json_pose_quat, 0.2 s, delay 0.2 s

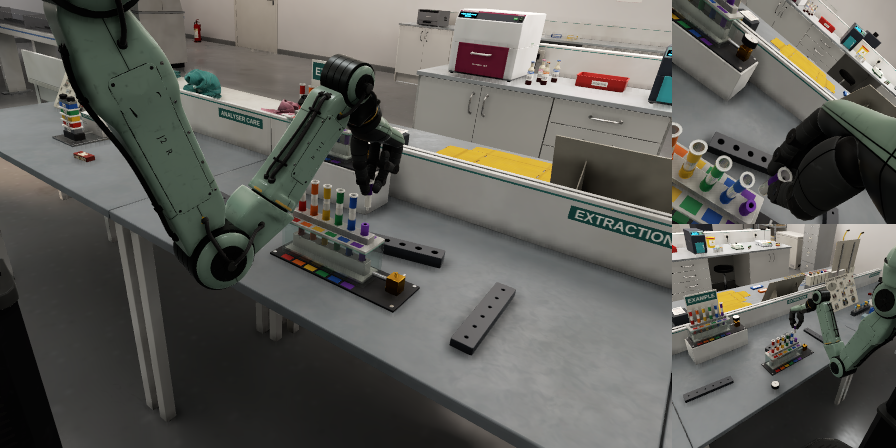R 574 22 223, 3 1 -100, 98 20 4, 3, tips 20 42 148, 32 66 150, 8 64 149, -14 52 67. Base. Camera -92 -591 587, 61 65 -45, 75 -66 5
{"arm": {"position": [0.574, 0.022, 0.223], "rotation": [0.010, 0.634, 0.773, 0.015], "gripper": 0.003, "thumb": [0.020, 0.042, 0.148], "index": [0.032, 0.066, 0.150], "middle": [0.008, 0.064, 0.149], "ring": [-0.014, 0.052, 0.067]}, "base": [0.000, 0.000, 0.000]}

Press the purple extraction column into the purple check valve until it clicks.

{"arm": {"position": [0.566, 0.016, 0.206], "rotation": [0.010, 0.635, 0.772, 0.011], "gripper": 0.000, "thumb": [0.021, 0.058, 0.143], "index": [0.029, 0.057, 0.147], "middle": [0.008, 0.058, 0.146]}}
